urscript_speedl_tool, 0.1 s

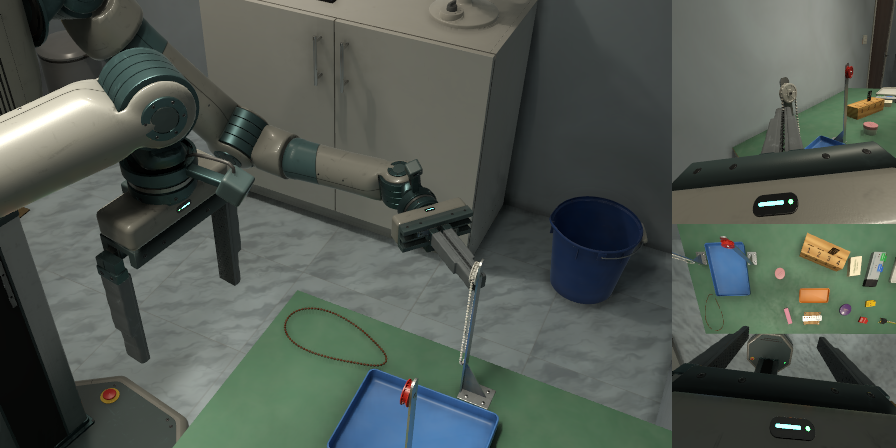R -163 608 584, 0 100 0, -59 0 -81, 128. L 211 845 872, 39 1 -92, -92 1 -39, 3. Camera 1083, 0 64 77, 100 0 0

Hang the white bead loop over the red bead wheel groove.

speedl(in_tool([0.000, 0.000, 0.000, 0.00, 0.00, 0.00]), a=5) # right
rq_move(0) # right
speedl(in_tool([0.096, -0.043, -0.064, 0.01, -0.36, 0.51]), a=5) # left
rq_move(255) # left
